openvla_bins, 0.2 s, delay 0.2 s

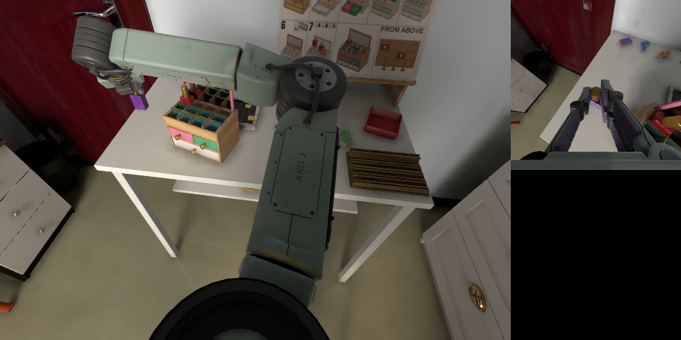R -324 -224 659, -24 -7 97, 94 -25 22, 16. Base. Camera 542, 0 -64 -77

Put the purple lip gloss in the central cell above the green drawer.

158 130 109 128 135 137 22 128 128 128
